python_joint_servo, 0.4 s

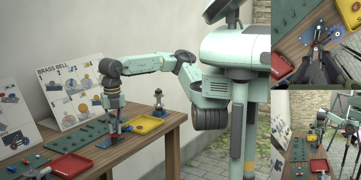R joints 62 105 -73 125 -68 95 116, 593 21 80, 0 0 -100, -76 -64 0, 15. Torso joints 619. Camera -90 1233 675, 41 -86 -30, -91 -42 -4
arm.servo_j([1.088, 1.827, -1.266, 2.178, -1.186, 1.665, 2.017])
arm.gripper.move(0.015)
torso.move(0.619)

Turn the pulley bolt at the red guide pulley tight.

arm.servo_j([1.089, 1.775, -1.239, 2.186, -1.210, 1.714, 1.132])
